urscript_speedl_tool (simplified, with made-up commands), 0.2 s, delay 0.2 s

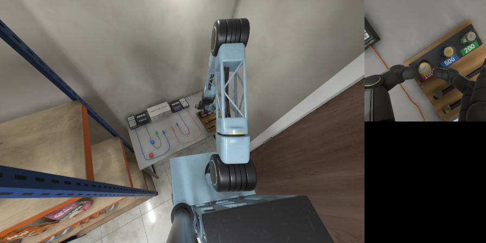R 205 934 711, 6 94 34, 99 0 -17, 29, tips 0 -27 158, 30 121 160, 0 25 160, -30 123 158. Base. Camera 1827, 0 85 52, 100 0 0

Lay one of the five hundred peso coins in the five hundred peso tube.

speedl(in_tool([0.006, 0.114, -0.023, -0.01, -0.15, 0.00]), a=5)
rq_move(209)
set_thumb([0.000, 0.000, 0.000])
set_index([0.000, 0.006, -0.004])
set_middle([0.000, 0.000, 0.000])
set_ring([0.000, 0.000, 0.000])
set_base([0.000, 0.000, 0.00])
